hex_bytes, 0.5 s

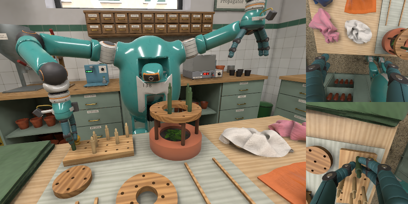R -310 273 463, 0 100 3, -39 -3 92, 4, tips 0 -11 147, 12 11 147, -12 10 148. L 380 3 611, 0 100 0, -98 0 -19, 126, tips 0 75 145, 12 -74 147, -12 -74 147. Base. Camera 1160, -1 30 95, 100 4 0

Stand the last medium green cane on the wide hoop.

7F880472F800800800FF480080E7EC8008117F38008137EC800800800800800800000800800800800800800800800800800800800
